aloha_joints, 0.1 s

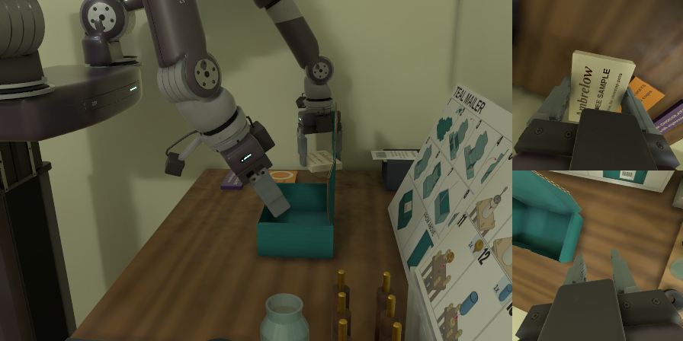R joints 16 34 27 107 -72 -26 33, 477 -211 958, 42 31 -85, 46 -88 -10, 41. L joints 11 65 9 75 0 30 -80, 535 281 871, 2 1 -100, -93 -36 -2, 77. Torso joints 805. Base. Camera 565 -874 1225, -16 94 -31, 99 15 -4
[0.189, 1.132, 0.148, 1.314, -0.008, 0.522, -1.389, 0.82, 0.279, 0.591, 0.468, 1.873, -1.256, -0.451, 0.575, 0.44, 0.805, 0.000, 0.000, 0.000]

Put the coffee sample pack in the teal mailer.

[0.141, 0.969, 0.205, 1.497, -0.010, 0.460, -1.391, 0.72, 0.279, 0.592, 0.468, 1.872, -1.256, -0.450, 0.576, 0.44, 0.805, 0.000, 0.000, 0.000]
